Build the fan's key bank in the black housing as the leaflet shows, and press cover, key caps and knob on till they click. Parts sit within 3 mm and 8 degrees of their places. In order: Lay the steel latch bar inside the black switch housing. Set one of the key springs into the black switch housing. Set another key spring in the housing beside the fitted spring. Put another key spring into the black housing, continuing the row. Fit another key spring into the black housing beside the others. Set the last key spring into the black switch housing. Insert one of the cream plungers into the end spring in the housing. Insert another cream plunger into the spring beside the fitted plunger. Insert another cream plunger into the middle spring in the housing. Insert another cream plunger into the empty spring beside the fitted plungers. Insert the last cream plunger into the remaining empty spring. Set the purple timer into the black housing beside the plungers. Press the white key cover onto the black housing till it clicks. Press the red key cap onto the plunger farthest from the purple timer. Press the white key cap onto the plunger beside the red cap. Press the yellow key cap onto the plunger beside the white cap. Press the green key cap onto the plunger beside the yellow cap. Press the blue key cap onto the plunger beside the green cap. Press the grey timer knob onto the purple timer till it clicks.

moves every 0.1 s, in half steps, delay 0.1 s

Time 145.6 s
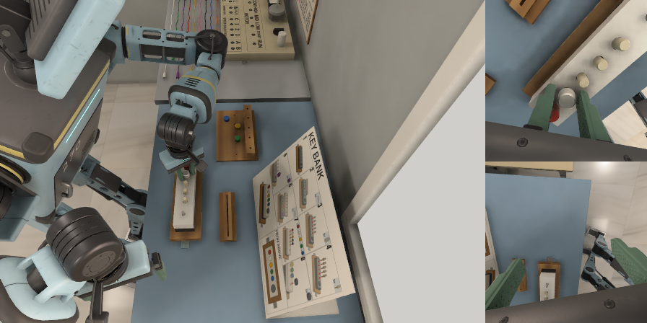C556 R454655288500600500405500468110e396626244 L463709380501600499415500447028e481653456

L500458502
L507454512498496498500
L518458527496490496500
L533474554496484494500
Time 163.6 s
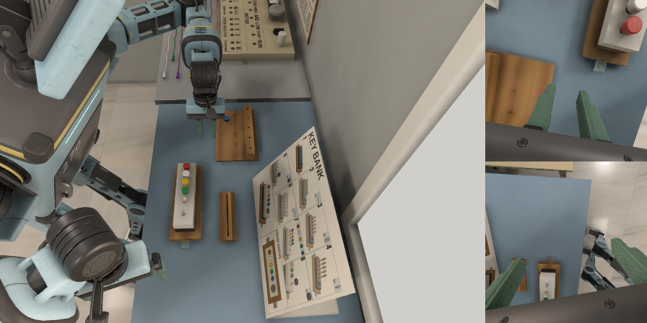C556 R454655288500600500405500468110e396626244 L480705418500598479400500497028e459647504

L536542594518500501500e466500534
L536540594518500501500
L534536594516500499500
L531532590516500499500
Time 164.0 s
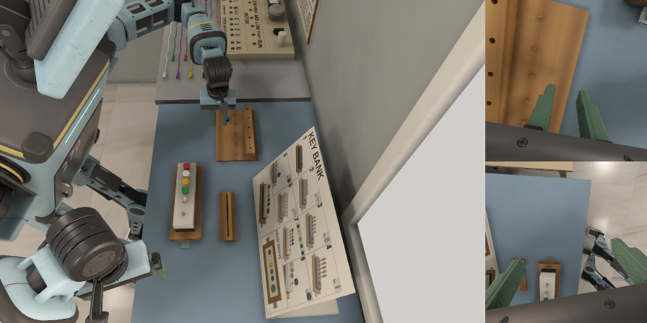C556 R454655288500600500405500468110e396626244 L488714439500600492400500497028e452647511

L524524573514500499500
L517516553510500499500
L510508527
L504502508502500500500
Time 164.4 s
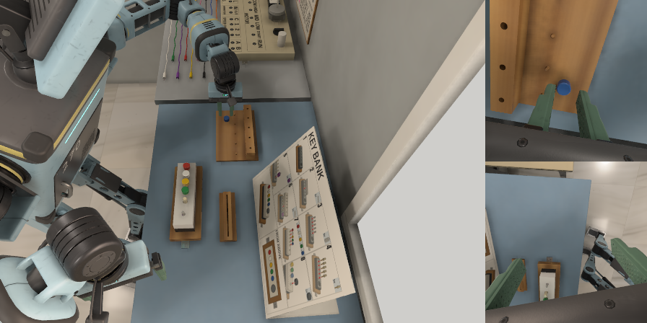C556 R454655288500600500405500468110e396626244 L492718451500600499400500497028e448648514

hold
L500500498
L500502498
L500516500
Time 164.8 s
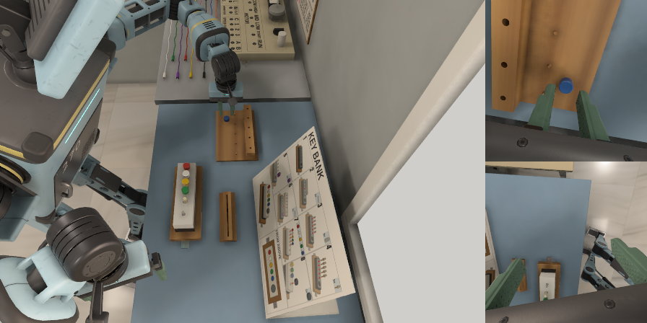C556 R454655288500600500405500468110e396626244 L492718451500600500400500497028e448648514

L500530502
L500532502
L500526500
L500518500
